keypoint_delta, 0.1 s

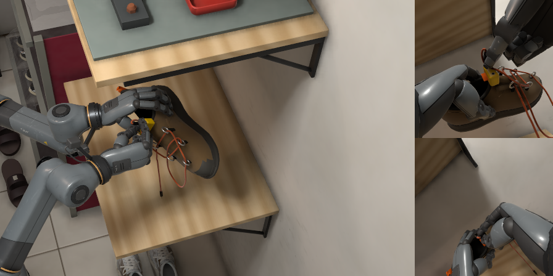R -80 1239 936, 18 18 97, 98 -8 -17, 0, tips 8 38 122, 23 46 123, 6 45 63, -14 42 57. L -42 1299 996, 87 49 1, -47 84 -28, 58, tips 17 -9 124, 27 -81 125, 6 -85 125, -16 -88 121. Camera 1558, 4 81 59, 100 -5 0

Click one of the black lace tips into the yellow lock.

R500498501495509500504510499t510517495i499489494m500500500r500499501 L497500498504489501492516495t507449484i500528494m500515498r494507500
